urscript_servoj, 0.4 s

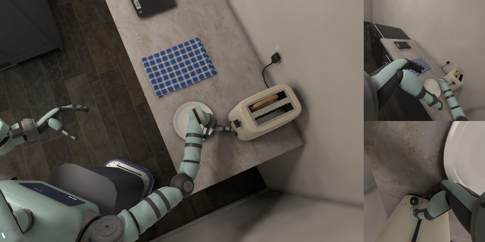R joints 50 42 -37 58 45 -107 -48, 570 -513 51, 18 -98 -10, 4 11 -99, 21, tips 13 16 104, 13 62 105, 5 37 62. L joints 103 58 -50 140 -140 88 -40, 333 -34 424, 14 -92 -35, -93 -25 27, 81, tips 13 10 103, 18 -89 104, 3 -89 105. Torso joints 321. Camera 314 -378 1114, 20 8 -98, 37 -93 0
servoj([0.8658, 0.7376, -0.6408, 1.0096, 0.7916, -1.8748, -0.8386]) # right
rq_move(189) # right
set_thumb([0.013, 0.016, 0.104]) # right
set_index([0.013, 0.062, 0.105]) # right
set_middle([0.005, 0.037, 0.062]) # right
servoj([1.8005, 1.0067, -0.8801, 2.4442, -2.4405, 1.5302, -0.6901]) # left
rq_move(0) # left
set_thumb([0.013, 0.010, 0.103]) # left
set_index([0.018, -0.089, 0.104]) # left
set_middle([0.003, -0.089, 0.105]) # left
set_torso([0.321])

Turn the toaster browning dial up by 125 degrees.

servoj([0.8655, 0.7434, -0.6662, 0.9488, 0.7633, -1.7993, -0.8808]) # right
rq_move(188) # right
set_index([0.013, 0.063, 0.105]) # right
set_middle([0.005, 0.037, 0.063]) # right
servoj([1.7994, 1.0070, -0.8796, 2.4441, -2.4400, 1.5290, -0.6907]) # left
